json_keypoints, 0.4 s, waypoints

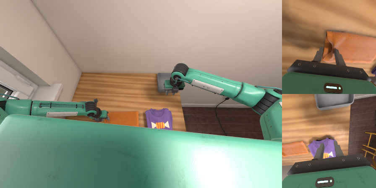R 512 -149 220, 0 0 -100, 13 -99 0, 34. L 345 305 34, 2 -16 -99, 13 -98 16, 40. Base. Head 6 60. Camera 122 8 857, 50 5 -87, 10 -99 0
{"right": {"points": [512.0, -149.1, 339.9, 508.2, -121.7, 220.0, 515.5, -175.5, 219.7]}, "left": {"points": [342.7, 323.7, 152.2, 348.5, 275.3, 38.5, 340.6, 334.2, 29.0]}, "base": [0.0, 0.0, 0.000], "head": [0.103, 1.046]}

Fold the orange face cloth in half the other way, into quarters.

{"right": {"points": [512.0, -149.4, 339.8, 508.1, -121.9, 220.0, 515.5, -175.7, 219.7]}, "left": {"points": [343.3, 302.9, 143.7, 349.8, 262.7, 27.3, 342.1, 319.0, 21.4]}}
